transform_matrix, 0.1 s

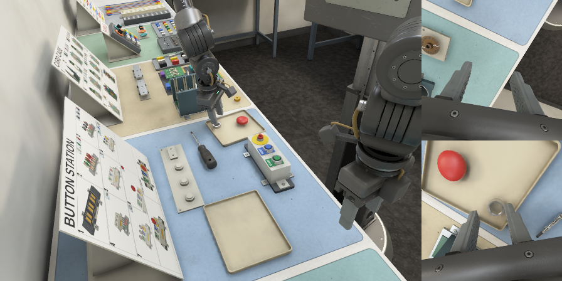R 401 -270 48, -17 -4 -98, 86 47 -17, 37. L 486 292 172, 0 0 -100, -100 10 0, 56. Base. Camera 862 434 617, -41 -67 -62, -82 57 -8
right matrix: -0.474 0.863 -0.175 0.401 0.879 0.474 -0.043 -0.270 0.046 -0.174 -0.984 0.048; gripper: 0.037
left matrix: -0.096 -0.995 -0.002 0.486 -0.995 0.096 -0.001 0.292 0.001 0.002 -1.000 0.172; gripper: 0.056
base: 0.000 0.000 0.000

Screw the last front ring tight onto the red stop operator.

right matrix: -0.819 0.566 -0.093 0.401 0.570 0.821 -0.024 -0.272 0.063 -0.073 -0.995 0.048
left matrix: -0.096 -0.995 -0.002 0.486 -0.995 0.096 -0.001 0.292 0.001 0.002 -1.000 0.171
